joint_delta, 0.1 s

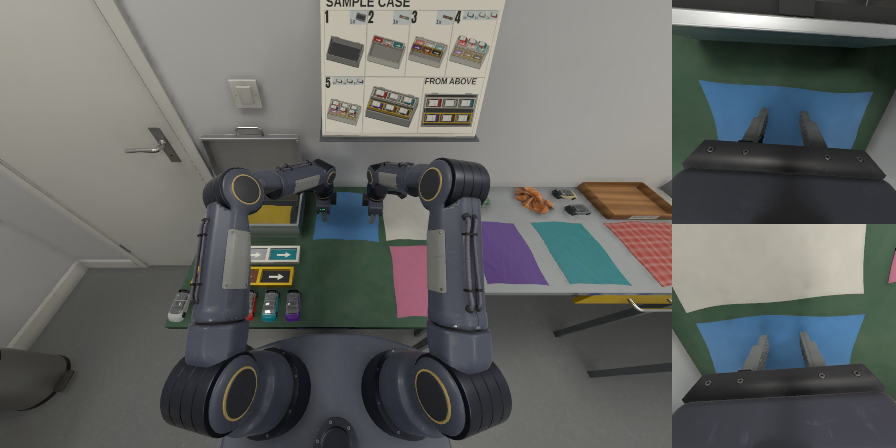R joints -11 60 -8 68 -18 50 -70, 619 -140 26, 9 0 -100, -99 5 -9, 44. L joints -7 68 17 59 -43 60 -56, 629 43 27, 10 0 -99, 99 -5 10, 45. Torso joints 499. Base. Head 0 52. Camera 50 0 705, 61 0 -79, 0 -100 0

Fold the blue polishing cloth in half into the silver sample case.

R516550513400514586476500 L500555513388524579446500 B500500500
